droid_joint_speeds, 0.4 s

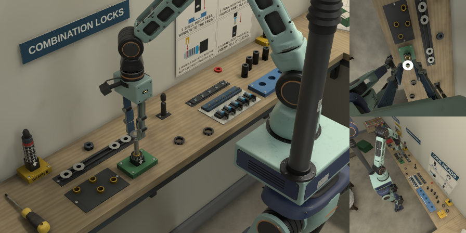R joints -20 25 22 113 -13 45 -40, 375 271 140, 0 0 -100, 100 0 0, 33. Torso joints 418. Base. Camera -614 1102 1154, 56 -57 -60, -71 -71 0

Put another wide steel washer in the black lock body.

[-0.03, 0.08, -0.03, 0.01, -0.05, -0.09, 0.04, 0.79, 0.000, 0.000, 0.000, 0.000]
